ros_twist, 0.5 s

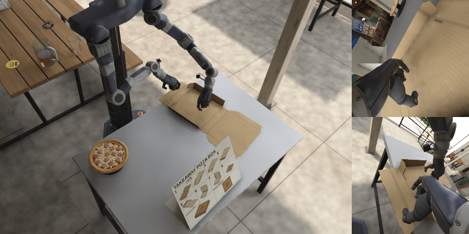R 327 119 912, 4 2 -100, 81 58 5, 39, tips 15 10 116, 15 83 116, 6 43 74, -10 40 66, -21 39 60. L 578 167 875, 34 0 -94, 1 100 0, 39, tips 15 -10 115, 15 -84 116, 6 -44 74, -10 -40 66, -21 -39 60. Base. Camera 1205 -977 2389, -37 49 -79, 77 64 4

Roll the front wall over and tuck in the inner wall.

right_twist: {linear: {x: -0.034, y: 0.023, z: -0.058}, angular: {x: 0.04, y: -0.04, z: -0.53}}
right_gripper: {position: 0.027}
right_thumb: {thumb_x: 0.000, thumb_y: 0.025, thumb_z: -0.005}
right_index: {index_x: 0.002, index_y: -0.018, index_z: -0.001}
right_middle: {middle_x: -0.001, middle_y: 0.000, middle_z: -0.005}
right_ring: {ring_x: 0.000, ring_y: 0.000, ring_z: -0.005}
right_little: {little_x: 0.000, little_y: -0.001, little_z: -0.003}
left_twist: {linear: {x: -0.001, y: -0.036, z: -0.007}, angular: {x: 0.00, y: 0.00, z: 0.00}}
left_gripper: {position: 0.040}
left_thumb: {thumb_x: 0.000, thumb_y: 0.000, thumb_z: 0.000}
left_index: {index_x: 0.000, index_y: 0.000, index_z: 0.000}
left_middle: {middle_x: 0.000, middle_y: 0.000, middle_z: 0.000}
left_ring: {ring_x: 0.000, ring_y: 0.000, ring_z: 0.000}
left_little: {little_x: 0.000, little_y: 0.000, little_z: 0.000}
cmd_vel: {linear: {x: 0.000, y: 0.000}, angular: {z: 0.000}}
